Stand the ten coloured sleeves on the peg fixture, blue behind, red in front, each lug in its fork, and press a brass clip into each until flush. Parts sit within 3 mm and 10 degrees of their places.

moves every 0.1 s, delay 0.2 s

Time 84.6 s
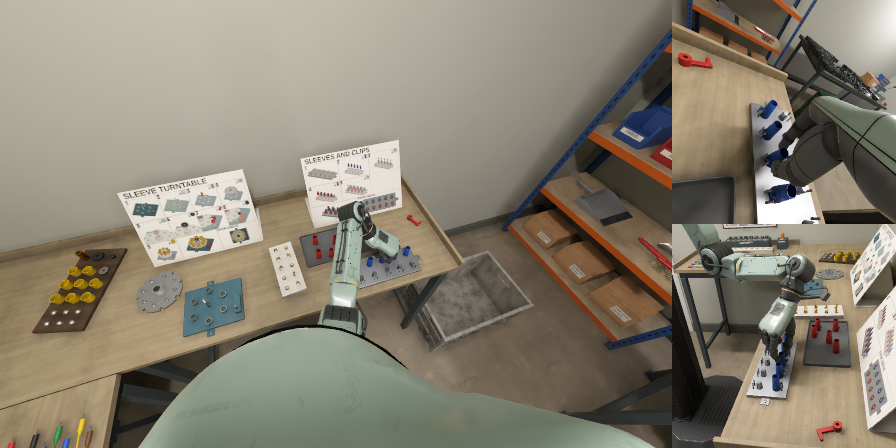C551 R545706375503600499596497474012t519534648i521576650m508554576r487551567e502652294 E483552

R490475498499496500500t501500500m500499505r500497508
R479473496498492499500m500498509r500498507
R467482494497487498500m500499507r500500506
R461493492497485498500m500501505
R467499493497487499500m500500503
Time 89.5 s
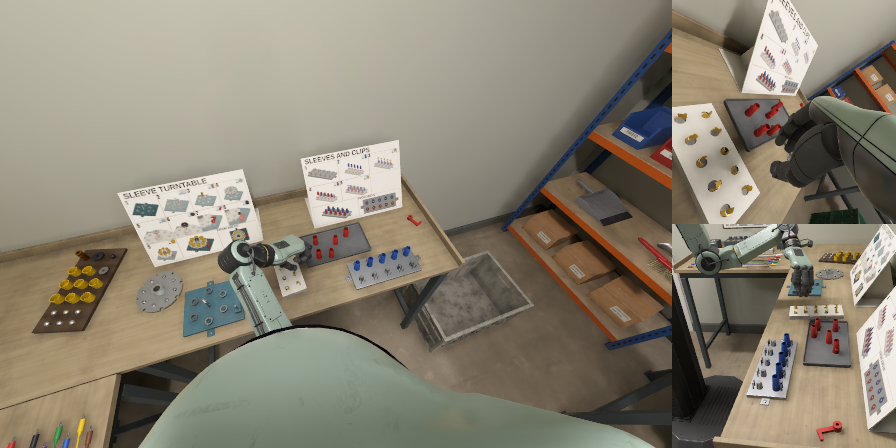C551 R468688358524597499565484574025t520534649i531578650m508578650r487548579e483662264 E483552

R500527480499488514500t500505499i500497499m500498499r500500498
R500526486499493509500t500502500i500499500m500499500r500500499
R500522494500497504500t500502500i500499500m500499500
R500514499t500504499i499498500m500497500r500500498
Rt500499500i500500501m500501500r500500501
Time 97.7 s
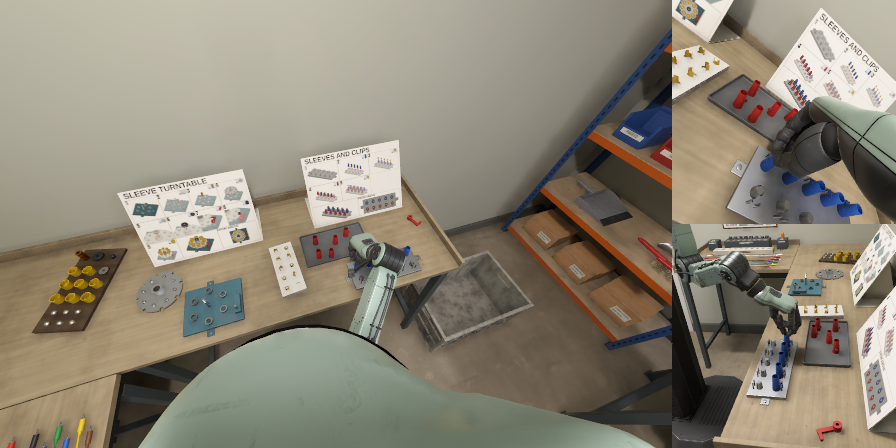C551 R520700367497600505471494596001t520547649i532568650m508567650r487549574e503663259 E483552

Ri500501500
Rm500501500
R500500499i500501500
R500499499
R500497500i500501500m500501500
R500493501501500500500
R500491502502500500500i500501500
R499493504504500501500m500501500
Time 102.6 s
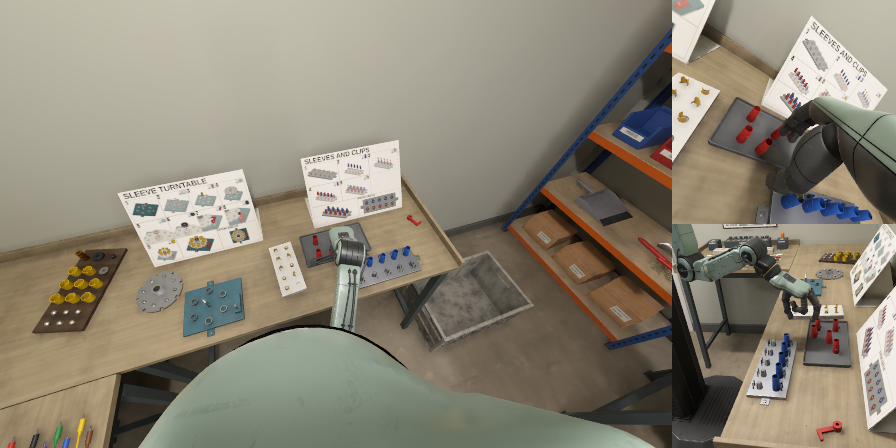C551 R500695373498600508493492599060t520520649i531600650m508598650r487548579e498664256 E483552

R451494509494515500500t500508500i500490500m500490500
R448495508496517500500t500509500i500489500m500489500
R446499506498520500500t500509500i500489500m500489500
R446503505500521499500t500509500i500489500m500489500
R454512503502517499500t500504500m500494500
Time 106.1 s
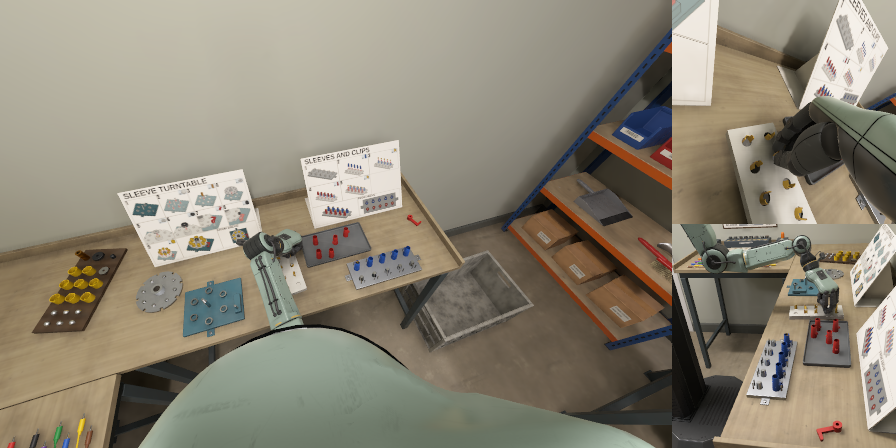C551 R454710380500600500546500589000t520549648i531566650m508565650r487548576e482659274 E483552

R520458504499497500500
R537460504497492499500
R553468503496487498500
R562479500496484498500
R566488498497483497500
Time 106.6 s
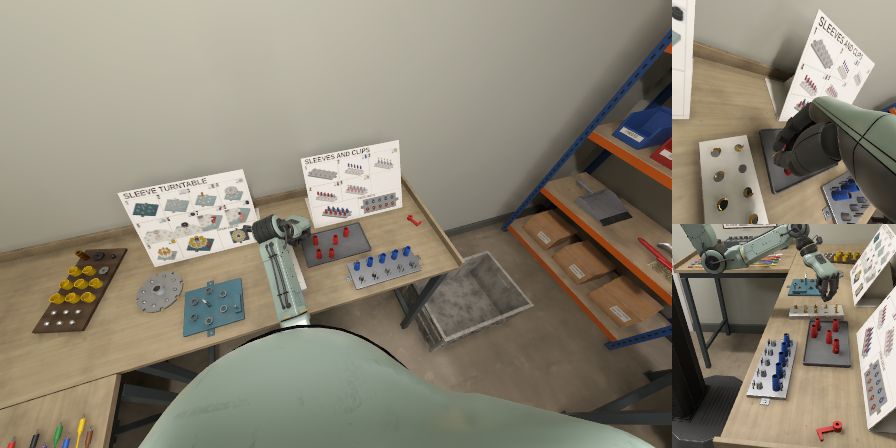C551 R467690382501600498538502593000t520549648i530566649m508564650r487549574e485659276 E483552

R566497496498482496500
R566501495500481495500
R566504493502482493500
R565506492504482491500
R564509491505483490500
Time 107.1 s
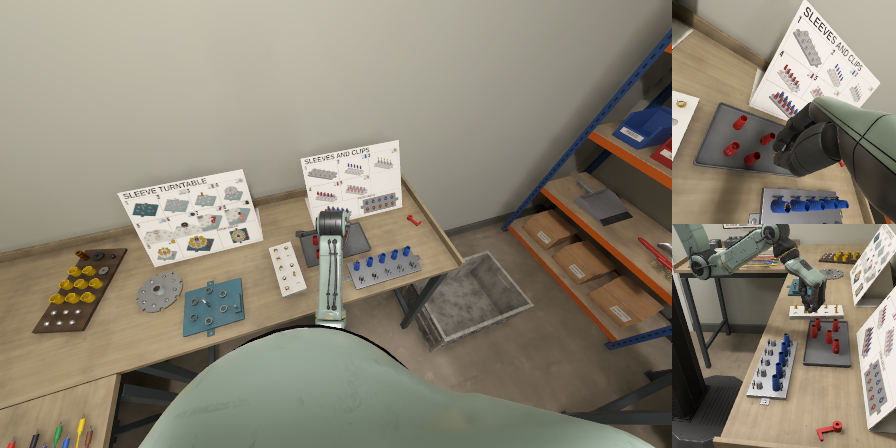C551 R503686380509600497504503600000t520549648i530566649m508564650r487549574e497661273 E483552

R563511490506484488500
R557513489506486487500
R548514491506488487500
R530517494504492491500
R514517497502497495500
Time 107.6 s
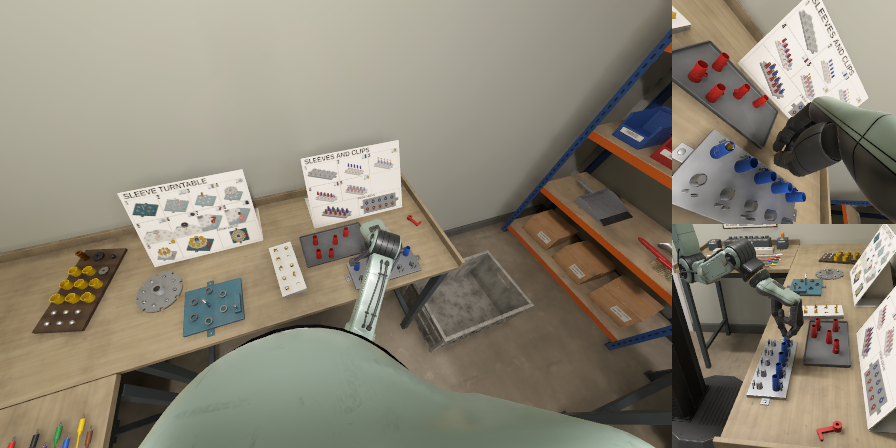C551 R540693375529595513472495596000t520549648i530566649m508564650r487549574e504663263 E483552

R505510499501499497500
hold
R499500500
hold
R500500500500501500500
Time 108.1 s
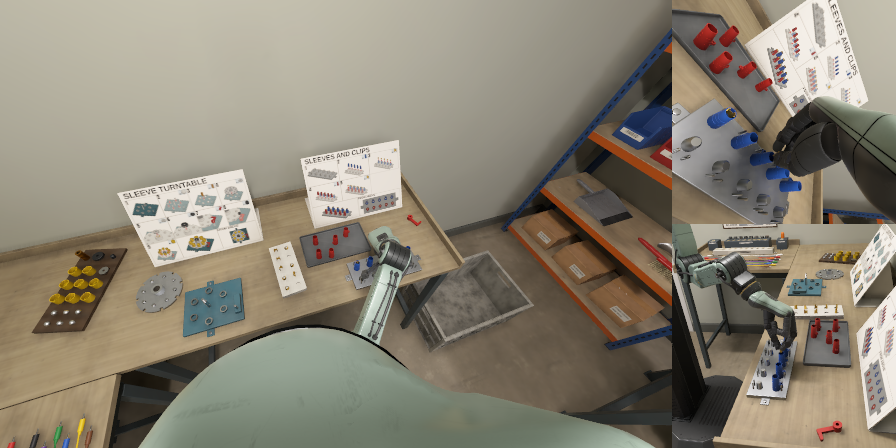C551 R544697374533593516468495595000t520549648i530566649m508564650r487549574e504663261 E483552

R499500499502505501500t499502499i500499500
R499500498504509501500
R499502498503507501500
R500504499
R500505500
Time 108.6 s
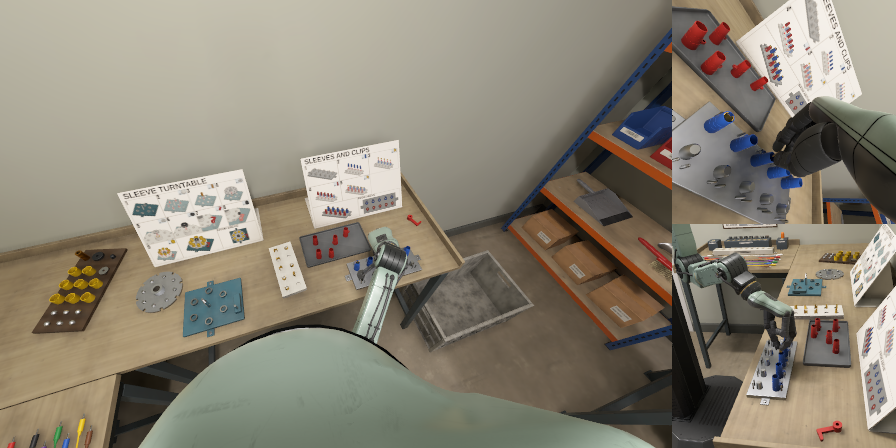C551 R544698374533593517477491597000t519548648i531566650m508564650r487549574e503664258 E483552

R500504500r500500501
R498503500
R497501501499500501500t500501500
R500501501497500507500
R504500502496500514500
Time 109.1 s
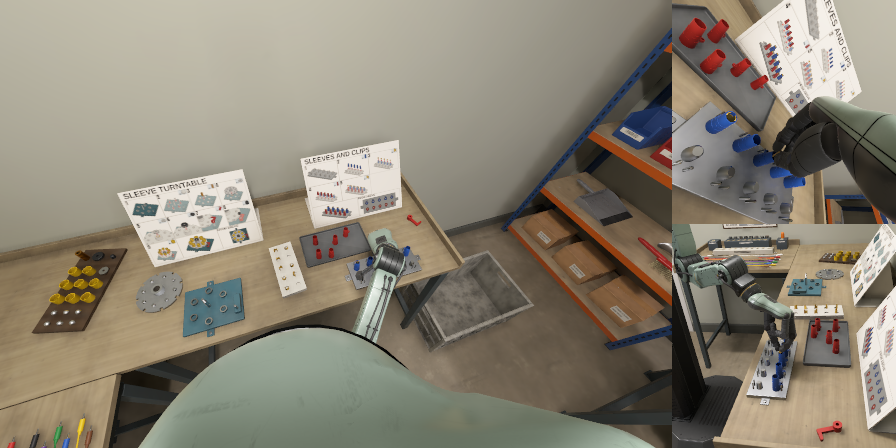C551 R543699374533593517478491597000t519549648i531565650m508565650r487549575e502664258 E483552

R507500503495500517500
R507500503494500517500
R506501502495500514500
R504501501497500510500
R503501500498500507500
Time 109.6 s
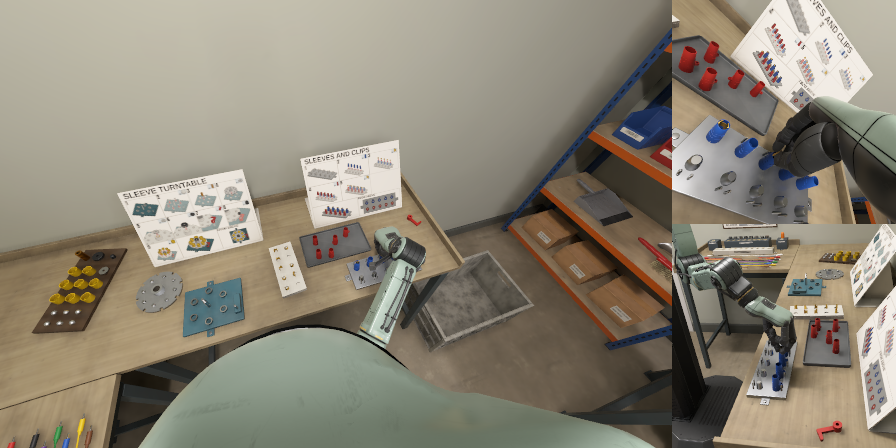C551 R544700374508599508480493598000t519548648i531565650m508564650r487549575e508661267 E483552

R503502500498500505500
hold
hold
hold
Rt500501500i500501500m500501500
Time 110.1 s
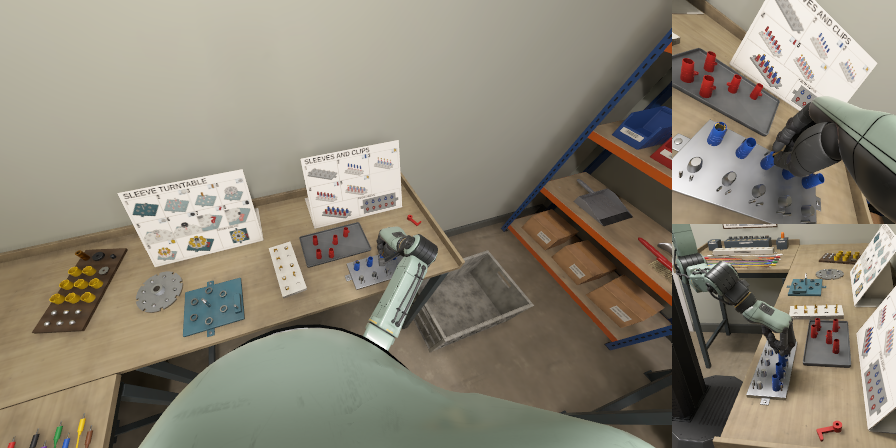C551 R545700375498600505480494598000t519548649i531565650m508564650r487549575e513660271 E483552

Rt500501500
Rt500500499
Rt500500499i500501500m500501500
hold
Rt500500501i500501500
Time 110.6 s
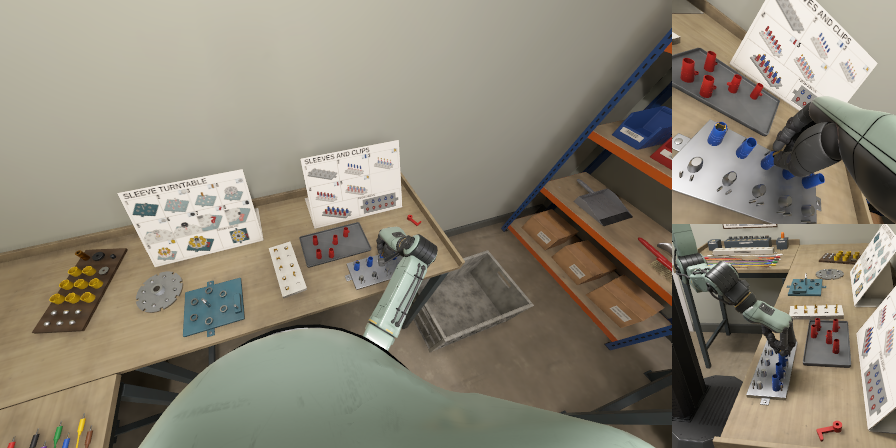C551 R545700374498600505480495598000t519548648i531567650m508566650r487549575e513660271 E483552

Ri500501500m500501500
Rt500501500
Rt500500499i500501500
Ri500501500m500501500
hold
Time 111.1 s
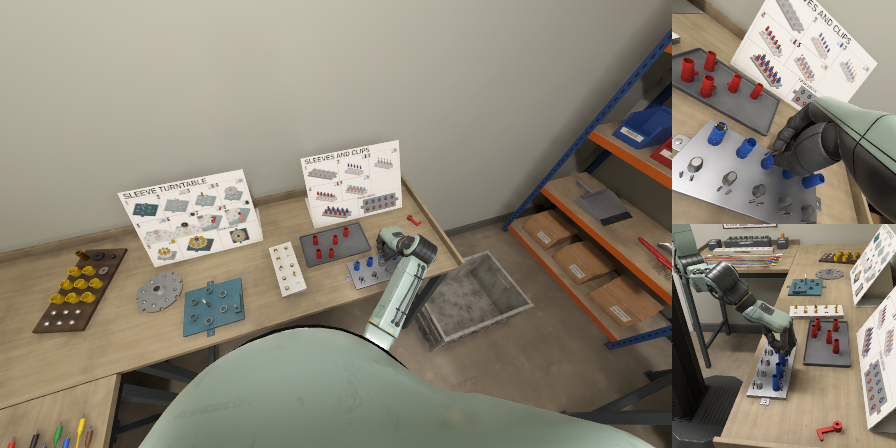C551 R545700374498600505480495598001t519548648i531568650m508568650r487549575e513660271 E483552

Ri500501500
Rm500501500
Ri500501500
hold
Ri500501500m500501500
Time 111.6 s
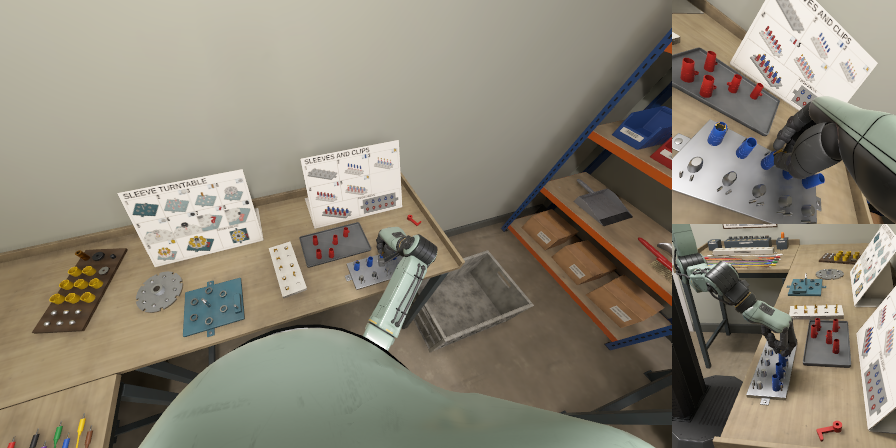C551 R545700374498600505480495598002t519548648i531569650m508569650r487549575e513660271 E483552

hold
Ri500501500
R501500500m500501500
R501500499i500501500
R500499499
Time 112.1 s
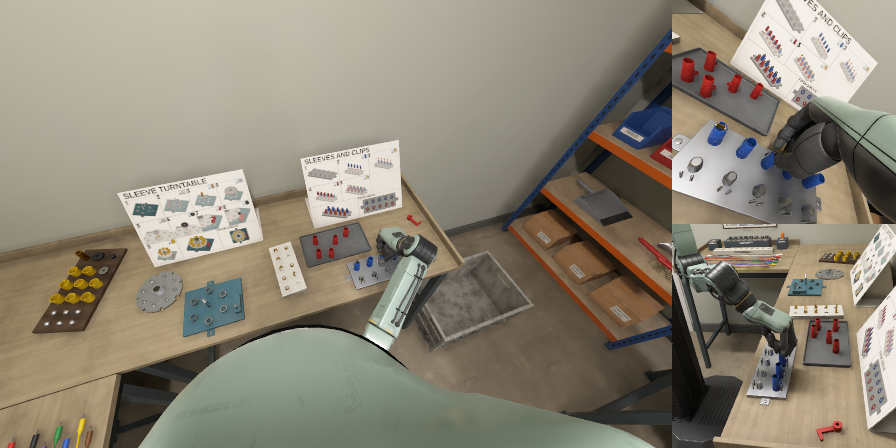C551 R545700374498600505480495598003t519548648i531571650m508570650r487549575e513660271 E483552

R500497499i500501500m500501500
R500494500
R499492502501500501500i500501500
R498494504504500501500m500501500
R499497506506500500500i500501500
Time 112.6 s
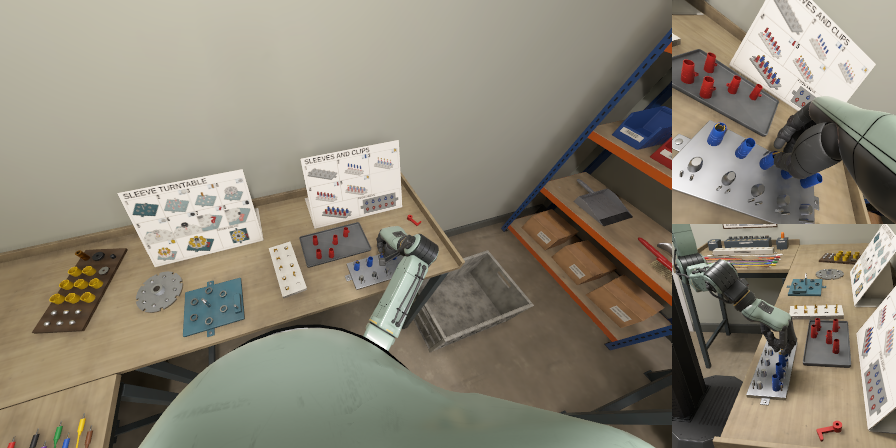C551 R546699374498600505480494598005t519548648i531572650m508571650r487549575e513660271 E483552

R499501506505500500500i500501500
R499504504504500500500i500501500m500501500
R499506502i500502500
R499506501
R499505501m500501500
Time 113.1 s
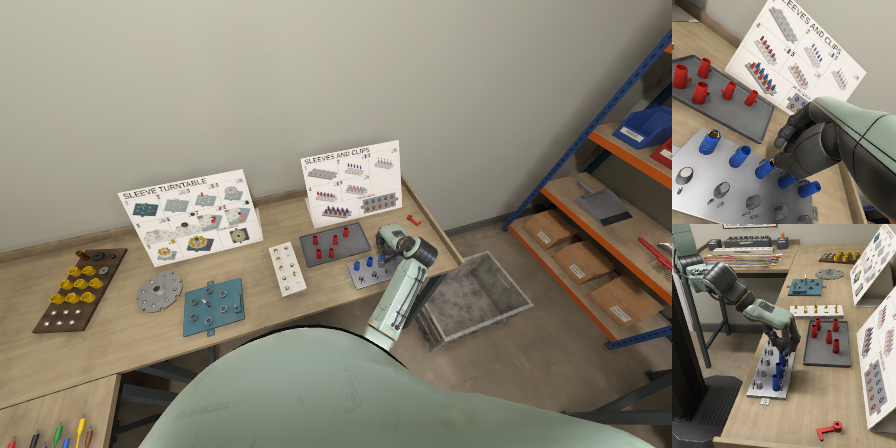C551 R545699377497599513480486597006t519548648i531573650m508572650r487549575e512660270 E483552

R500504500i500502501
hold
Rm500501500
hold
hold
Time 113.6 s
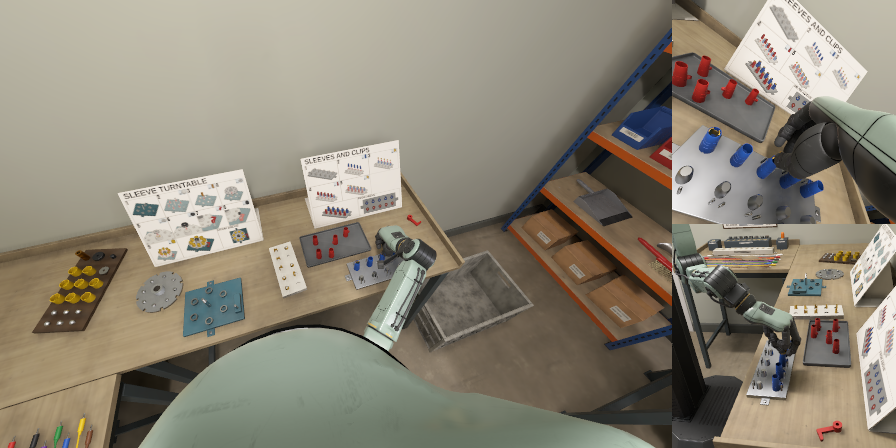C551 R545700378497599514481486597007t519548647i531576651m508573650r487549575e512660270 E483552

Rm500501500
hold
hold
Rm500501500
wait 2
Rm500501500
hold
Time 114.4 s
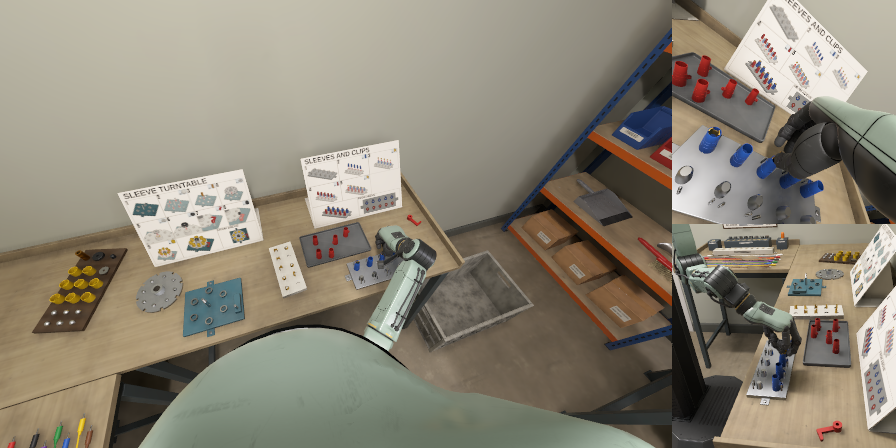C551 R545700378497599514481486597008t519548647i531576651m508575650r487549575e512660269 E483552

hold
hold
hold
R499493500
R496484499500499500500
R482482499499495500500
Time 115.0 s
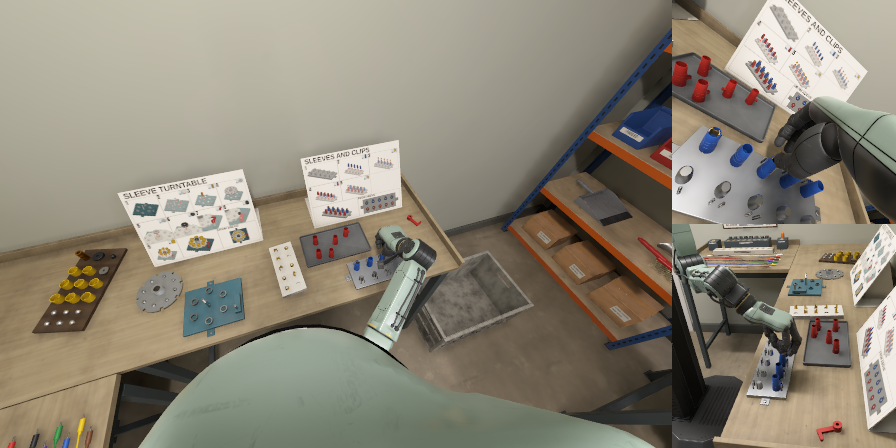C551 R545700377497599514481486597009t519548647i531576651m508576650r487549575e512660269 E483552

R466486497498490500500
R458493496498487500500
R457498496498487500500
R466500496499489500500
R478500497499493500500
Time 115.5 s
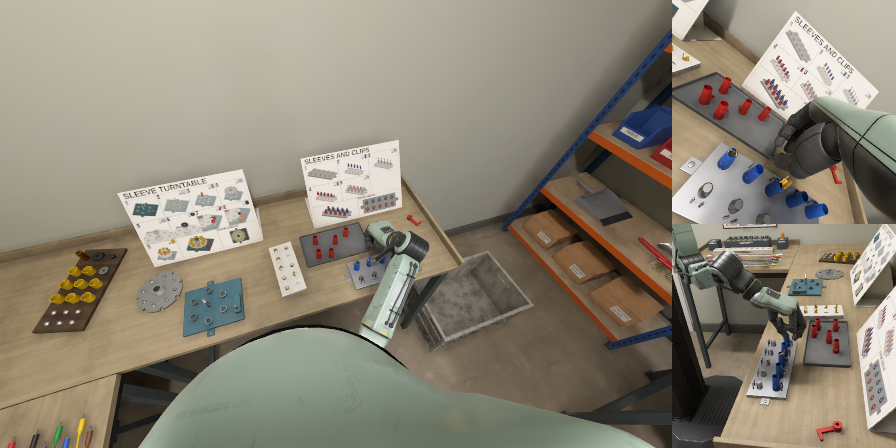C551 R532693376496599512468488594009t519548648i531576651m508576650r487549575e510661269 E483552

R489500499499497501500
R496500500500499501500
hold
hold
Rt500497501r500500501
